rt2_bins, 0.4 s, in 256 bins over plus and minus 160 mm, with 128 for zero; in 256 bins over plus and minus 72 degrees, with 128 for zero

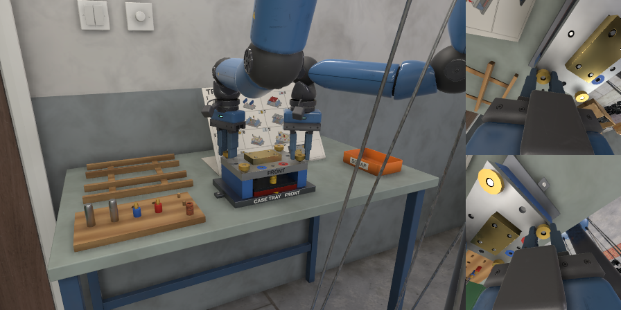R 391 -45 108, 0 0 -100, -60 -80 0, 28. L 518 115 107, 0 1 -100, -96 -28 0, 28. Base. Camera -254 520 384, 83 -46 -31, -48 -88 -1

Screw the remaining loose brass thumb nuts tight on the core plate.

0 128 128 128 128 128 45 206 129 128 129 128 128 43 206 128 128 128
